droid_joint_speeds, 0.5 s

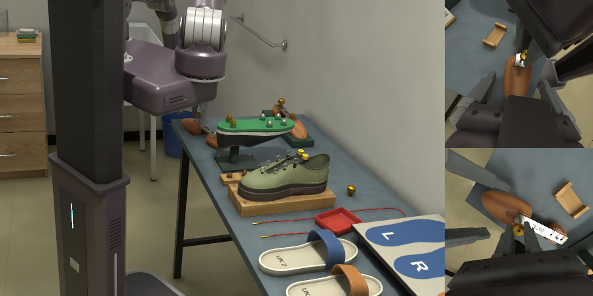R joints -42 63 31 54 1 31 -162, 412 130 884, 0 1 -100, 40 -92 -1, 23. L joints 21 79 17 63 -137 -59 19, 434 191 872, -17 -69 -71, -97 24 0, 94. Torso joints 871. Base. Camera -788 -990 1563, 69 57 -44, 67 -74 10

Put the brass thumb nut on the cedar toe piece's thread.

[0.01, 0.00, 0.00, 0.00, 0.00, -0.01, -0.01, 1.00, -0.01, 0.00, 0.00, 0.01, 0.01, 0.01, 0.00, 0.00, 0.000, 0.000, 0.000, 0.000]
